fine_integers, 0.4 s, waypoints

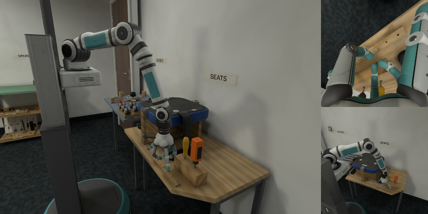R 390 -423 77, 0 -2 -100, 100 0 0, 18, tips 0 -17 133, 111 -36 131, 10 14 132, -10 14 133, -113 -37 129. Base. Camera -3 -1123 608, 45 84 -30, 88 -47 1
38974,-42346,7716,22149,22130,-259,1824,0,-1711,13276,11120,-3599,13078,1021,1363,13228,-982,1415,13265,-11261,-3683,12929,0,0,0

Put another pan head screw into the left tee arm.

39472,-42240,1278,22102,22069,-277,1845,0,-1789,13278,11288,-3648,12905,1022,1377,13223,-1007,1348,13261,-11214,-3646,12984,0,-19,0
